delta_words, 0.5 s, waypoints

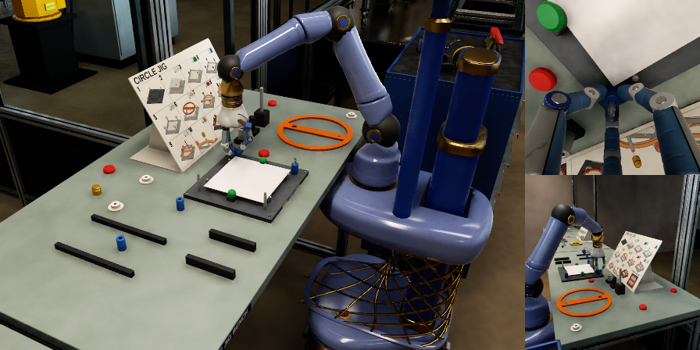R -83 707 1271, 0 100 0, -100 0 -1, 15, tips 0 -16 146, 13 7 146, -13 7 147. Base. Camera 747, 0 53 85, 100 0 0

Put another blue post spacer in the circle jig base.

R right 0 open 8t500497500i504502500m497501500 B500500500
